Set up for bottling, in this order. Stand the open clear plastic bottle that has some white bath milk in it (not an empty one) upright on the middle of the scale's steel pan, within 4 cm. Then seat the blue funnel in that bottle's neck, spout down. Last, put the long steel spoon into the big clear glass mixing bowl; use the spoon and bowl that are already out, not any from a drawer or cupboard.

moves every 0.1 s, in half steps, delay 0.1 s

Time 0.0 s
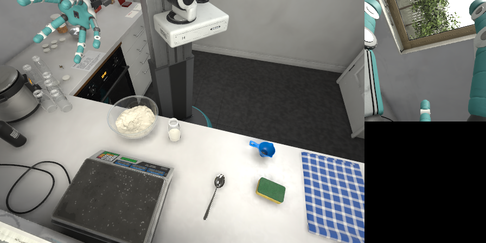C553 R417562371487507401407466510158t500410647i585472647m553573647r447573647l415472647e487491478

hold
Ri502499499l498499499
Ri510497495l490497495
Ri519494490l481494490
Ri518494489l482494489
Ri517495487l483495487
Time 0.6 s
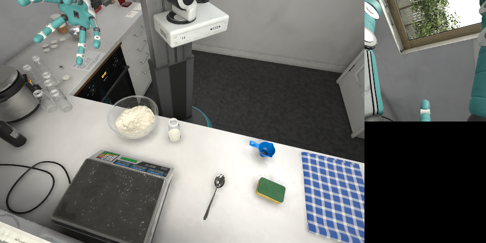C553 R417562371487507401407466510158t500410647i603466638m553573647r447573647l397466638e487491478

hold
Ri509497492l491497492
hold
Ri504498496l496498496
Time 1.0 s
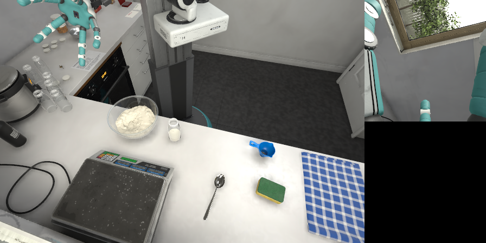C553 R417562371487507401407466510158t500410647i611464631m553573647r447573647l389464631e487491478

R510510496506500494500t500504500m498497500r502497500
R524526491513498483500t500507500m496494500r504494500
R539542484519498473500t500510500m494492500r506492500
R549554480522498467500t500510500m494492500r506492500
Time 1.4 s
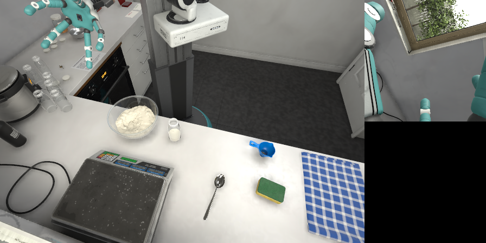C553 R422568369489516402403476506149t500418647i612463630m549566647r452566647l388463630e489491478

R555560475526500467500t500508500m494492500r506492500
R557564475530500467500t500506500m494492500r506492500
R557564477532504466500t500505500m494491500r506491500
R557562477533508468500t500506500m494491500r506491500
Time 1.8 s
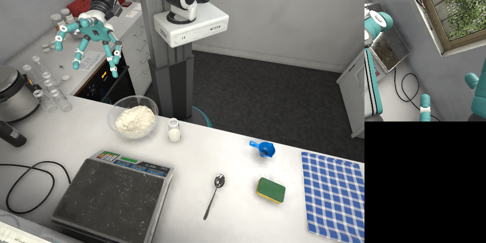C553 R434582364495539408400500505125t500427647i612463629m541556647r459556647l388463629e490491478

R559562481533512470500t500507500m494491500r506491500
R559564485535514472500t500507500m493491500r507491500
R562564489533518476500t500508500m493491500r507491500
R562562493531520483500t500508500m497497500r503497500
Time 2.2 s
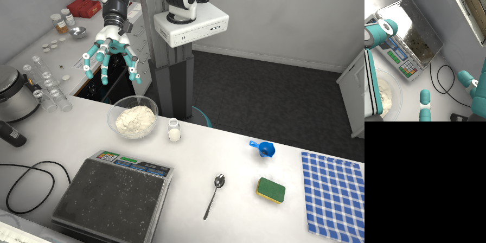C553 R447597361496561421403517518101t500436647i612463629m533545647r467545647l388463629e490491475

R560558499529522487500t500508500m497496500r503497500
R556554503526526491500t500508500r502497500
R546544506518524493500t500504500
R532530507512516497500t500505500
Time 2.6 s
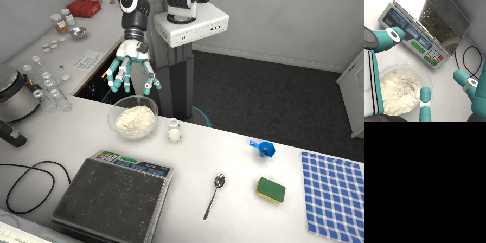C553 R458608362488574434409518538089t500446647i612463629m530542647r470542647l388463629e491491472

R520520505506510500500t500503499m498497499r502497499
R518516505506508500500t500509498i496502503m495493498r505493498l504502503
R518520507506510500500t500501500i501500500m499499500r501499500l499500500
R520520507506510500500m501502501r499502501
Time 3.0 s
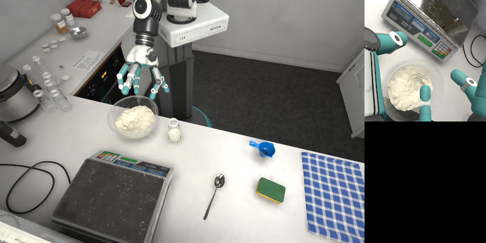C553 R462613363483578439412516546078t500452646i610464631m527538646r473537646l390464631e492492470

R524524507504512502500
R534530508504516504500t500499500
R543538512502518506500m501501500r499501500
R549546518500518508500
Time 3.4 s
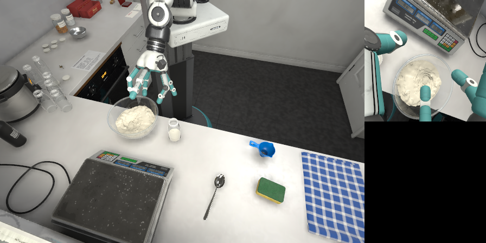C553 R469619365474579444418512555084t500449647i613463629m529541647r471540647l387463629e494492466

R553548524498518510500
R555548525496516510500
R555550525494512510500
R553550524492508510500
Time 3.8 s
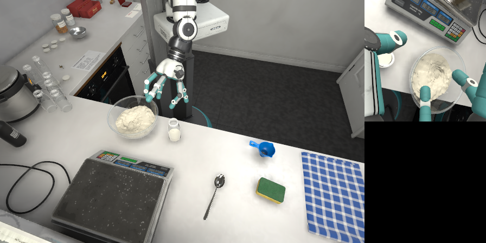C553 R480630370462575446424508564085t500449647i613463629m530541647r470541647l387463629e499495456

R551552526490504510500
R549554526490500508500
R545556522490498506500
R535556518492498506500
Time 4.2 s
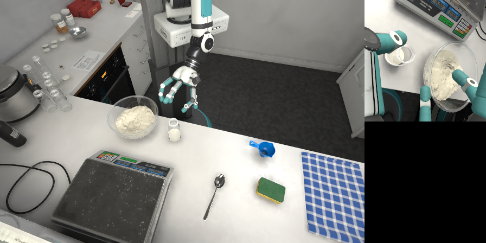C553 R491641375456568441424507565085t500449647i613463629m530541647r470541647l387463629e509502443

R525554515494500504500
R514554507498506498500
R506554504502514494500
R500548502504516492500
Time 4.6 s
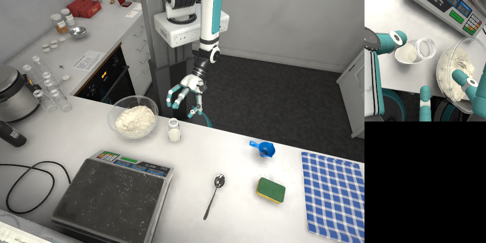C553 R495653377453567442427508568085t500449647i613463629m530541647r470541647l387463629e517511431

R498536502502512492500
R496520502502506496500
hold
hold
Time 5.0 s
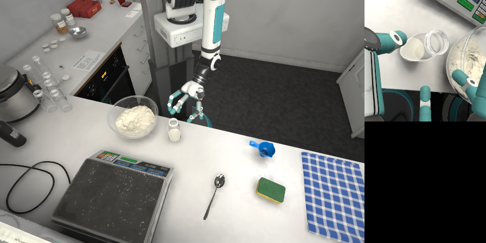C553 R495658377452569446432510572085t500449647i613463629m530541647r470541647l387463629e518515427

hold
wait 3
R496496502
hold
hold
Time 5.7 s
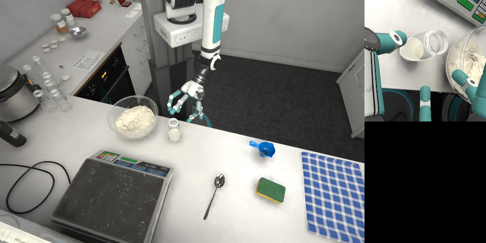C553 R495658377452569446432509572085t500449647i613463629m530541647r470541647l387463629e518514428

hold
R490514490
R481526479t500502500m499498500r501498500
R477532475t500501500m499499500r501499500
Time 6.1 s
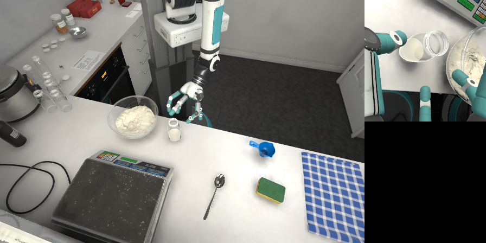C553 R493661375452569446432509572085t500450647i613463629m530541647r470541647l387463629e517517425

R475530477t500505499i498501502m497496499r503496499l502501502
R477528479t500501500i501500500m499499500r501499500l499500500
R479526481t500502500m499498500r501498500
R481522481r501500500
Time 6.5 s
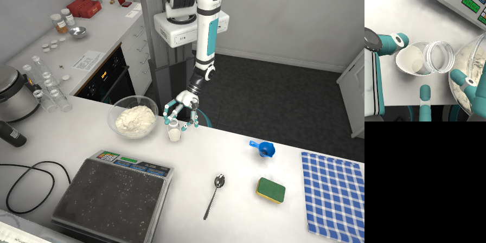C553 R489667370452569446432509572079t500452646i613463629m528539647r472538647l387463629e514523418

R485518485r501500500
R492510492
R496504500
Rr499500500
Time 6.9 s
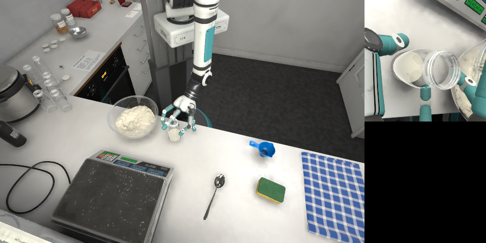C553 R487670368452569446432509572078t500453646i613463629m528538647r473538647l387463629e513526415

Rt500501500m499499500r501498500
Rt500505500m497496500r503495500
Rt500508500m495493500r505493500
Rt500510500m493491500r506491500
Rt500510500m493491500r506491500
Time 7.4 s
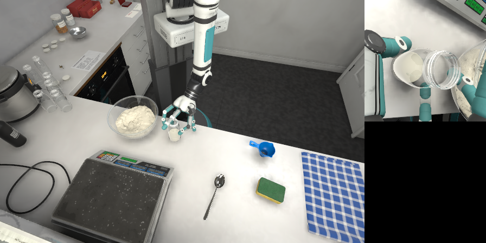C553 R487670368452569446432509572062t500461646i613463629m523531647r477532647l387463629e513526415

Rt500502499i499500501m499498499r501498499l501500501
Rt500504498i496501503m498498498r503496498l504501503
Rt500508496i494502505m497496497r505492496l506502505
R498496500t500510497i494502505m496495498l506502505
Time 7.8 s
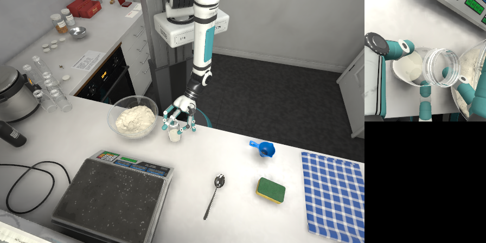C553 R487670368452569446432509572055t500464646i609464632m519526645r479531647l391464632e513526415

R498480500i494502505m497495498r506490496l506502505
R498464502i494502505m497496499l506502505
R498454504t500509497i494502504l506502504
R498452504i494502504r506490497l506502504
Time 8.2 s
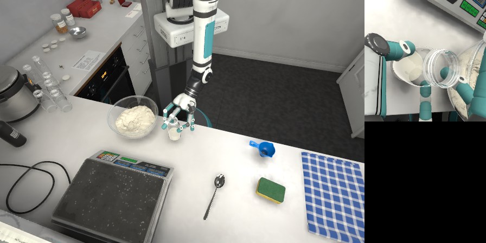C553 R487664368453569446432510572053t500465646i603467637m518525645r479530646l397467637e512521420

R500458500i494502504l506502504
R500470500i493502504l507502504
R498484500i493502504l507502504
R498494502i493502504l507502504
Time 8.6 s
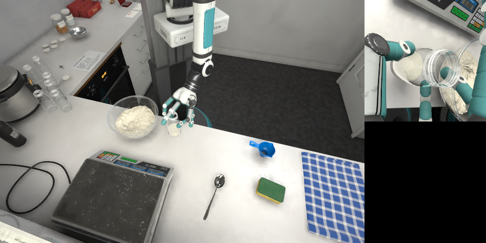C553 R487658368453570446432509572053t500465646i595469642m518525645r479530647l405469642e511515424

hold
hold
R489480488
R481462475
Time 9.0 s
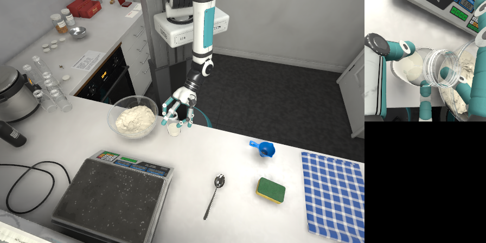C553 R486657367452569446432509572053t500465646i590471645m518525645r479530647l410471645e510514425

R470444461
R462434454500498500500i499501500m497496498r505489496l501501500
R457432446
R457436442498498500500
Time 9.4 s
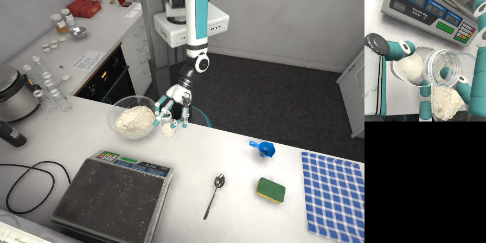C553 R479644357453570446431509572053t500465646i589471645m518525645r478530647l411471645e503508432

R453446434498498500500
R449456430500496500500
R447468426
R444478425500498500500
